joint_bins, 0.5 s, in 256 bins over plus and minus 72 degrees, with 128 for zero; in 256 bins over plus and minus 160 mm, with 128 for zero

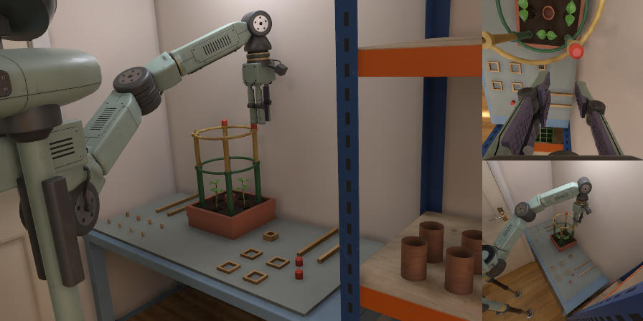R joints -16 120 86 52 67 110 57, 805 -144 335, 0 -1 -100, 99 -14 0, 32. Torso joints 619. Base. Camera -314 -734 543, 83 50 -25, 50 -87 -7

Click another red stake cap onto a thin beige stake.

124 121 127 166 126 110 83 67 126 128 128 128
